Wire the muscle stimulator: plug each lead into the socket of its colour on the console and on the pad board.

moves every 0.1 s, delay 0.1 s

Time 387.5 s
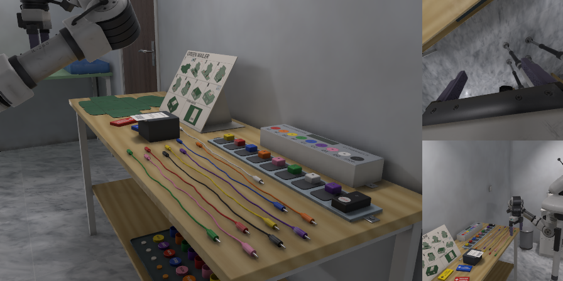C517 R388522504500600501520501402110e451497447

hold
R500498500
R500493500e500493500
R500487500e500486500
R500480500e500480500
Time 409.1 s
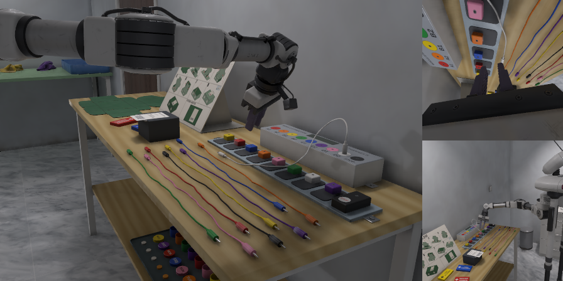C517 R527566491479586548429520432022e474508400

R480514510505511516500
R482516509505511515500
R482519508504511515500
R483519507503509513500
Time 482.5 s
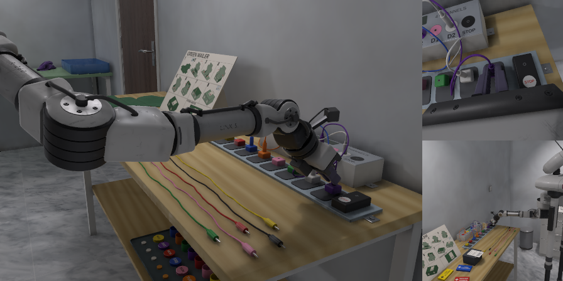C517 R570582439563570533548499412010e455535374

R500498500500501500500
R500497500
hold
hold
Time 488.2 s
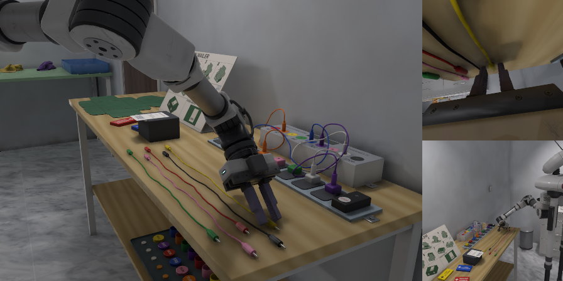C517 R530588407535570437587500549022e467497381

R500500500500500500478
hold
hold
hold
hold
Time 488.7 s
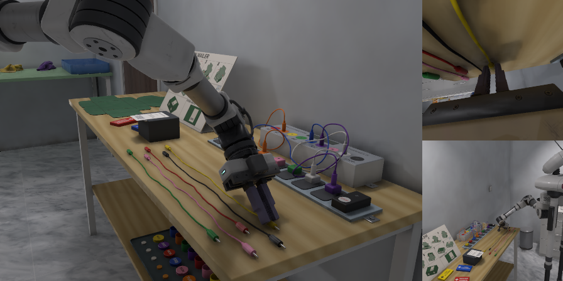C517 R530588407535570437587500549011e467497381

hold
R500498500
R500485501502501500500e498487498
R501470503504503499500
R503461507508506498500
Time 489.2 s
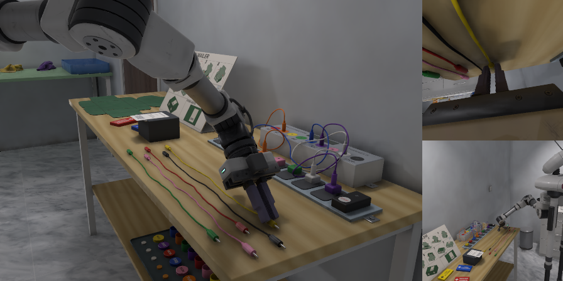C517 R530586407534570438588500548011e467496381

R505460513512509496500
R507462520515511496500
R509464525515511496500e498488500
R510469529515511496500e501491504
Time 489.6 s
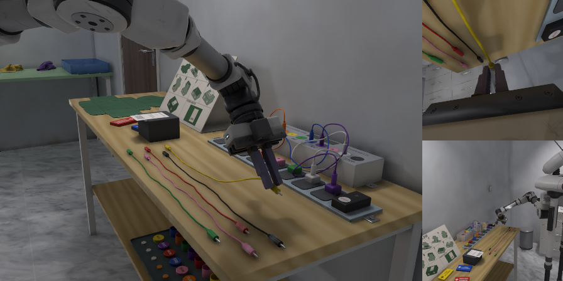C517 R532570412531578446592488537011e464488377

R510473532515511495500e503494507
R510476534515511495500
R511478535515511496500
R511481537515511496500
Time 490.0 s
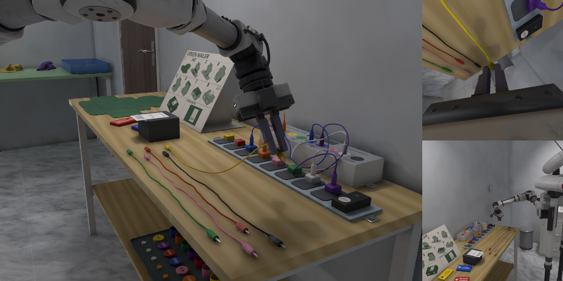C517 R537557427529587461596475515011e466486381

R511484537515511496500
R511486538515511495500
R511487537515511495500e507504513
R511489538515511495500e507504514
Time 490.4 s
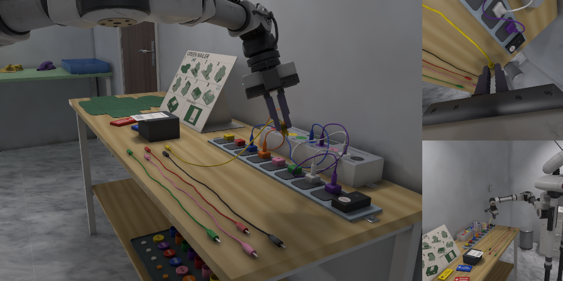C517 R541550443530592476594468493011e469488386

R511490538515511495500e506505513
R511492538515510496500e507506515
R511492538515510496500
R511494538516511495500
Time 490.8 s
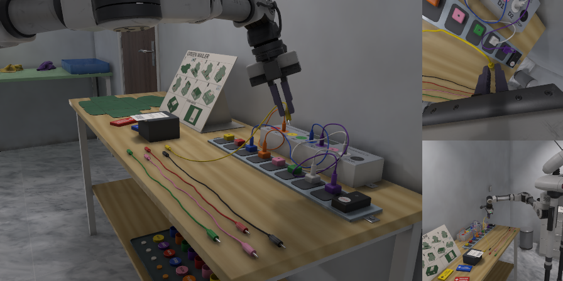C517 R545546456533594489590466474011e471490391

R510496538515511495500
R511497538515511495500
R510498539515511495500e505508515
R510499537515511495500e505508515
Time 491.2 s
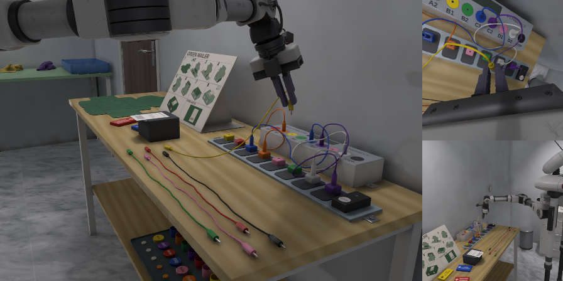C517 R550544473539592504582468453011e474494397

R510501537515510496500e504512514
R510503537516510496500e505514516
R510505537516511495500e504514515
R509508537515511495500
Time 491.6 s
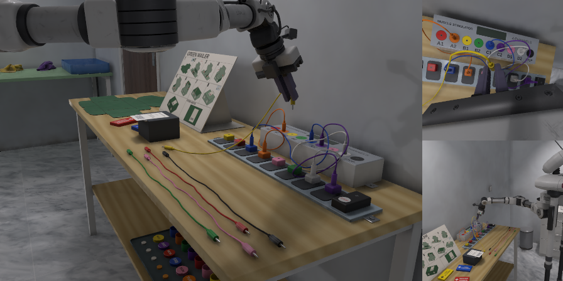C517 R555545490547586519570477432011e476500405

R508510536515511495500
R508514534515511495500
R508519533515511495500
R507526528514510496500e499525514
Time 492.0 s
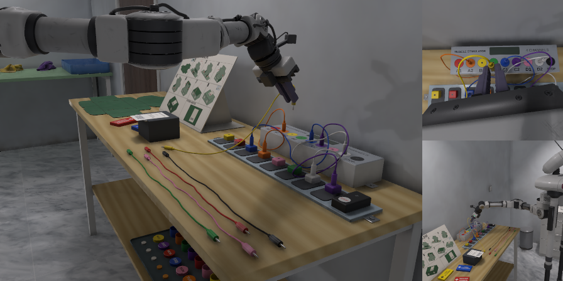C517 R558549503556579527558487420011e477506411

R505533522513509496500e498524510
R503534513508505497500e498522508
R502530506503502499500
R501518502
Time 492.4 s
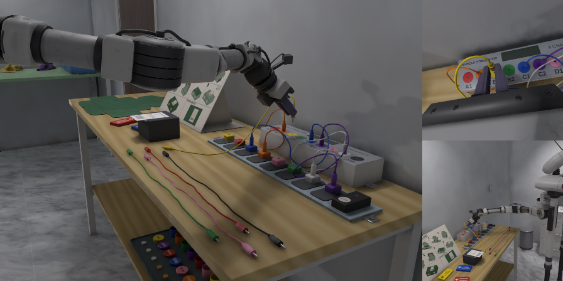C517 R561562513563570533547498412011e476516416

hold
R500500500
hold
hold
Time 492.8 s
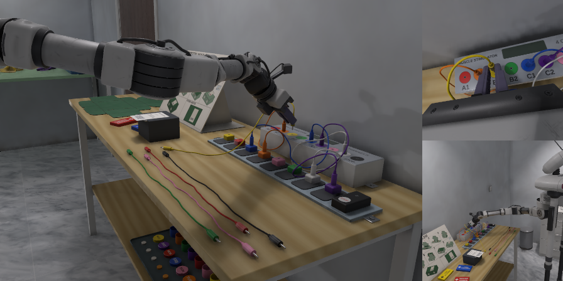C517 R561566513564570533547498412011e476519417

hold
hold
hold
hold
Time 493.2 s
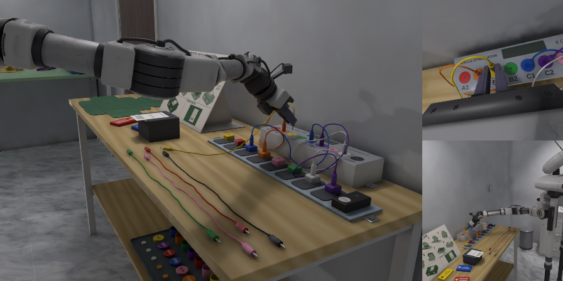C517 R561566513563570533547498412011e476519417

hold
hold
hold
hold
